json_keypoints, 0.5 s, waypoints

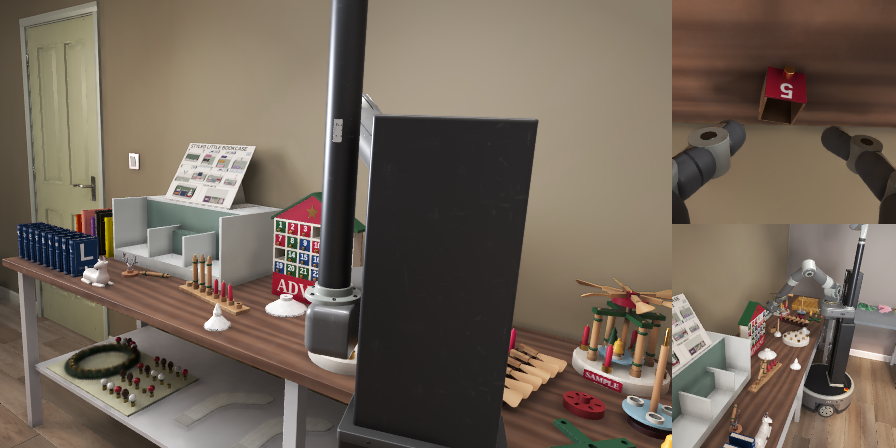R 642 -39 96, 54 -18 -82, 31 95 0, 61, tips 0 -43 176, 30 125 157, 0 41 178, -30 122 159. Base. Camera -684 -17 517, 95 27 -16, 28 -96 5
{"arm": {"points": [576.9, -17.6, 194.5, 629.6, -77.2, 95.9, 654.6, -0.4, 96.0], "thumb": [0.0, -43.2, 175.6], "index": [30.3, 124.8, 156.9], "middle": [0.0, 40.9, 177.7], "ring": [-30.3, 122.2, 159.3]}, "base": [0.0, 0.0, 0.000]}

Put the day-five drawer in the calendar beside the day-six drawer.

{"arm": {"points": [597.2, -24.9, 148.7, 652.4, -79.9, 50.6, 674.1, -11.5, 50.6], "thumb": [0.0, -39.7, 175.1], "index": [30.3, 123.8, 157.8], "middle": [0.0, 34.8, 177.2], "ring": [-30.3, 124.2, 157.3]}}
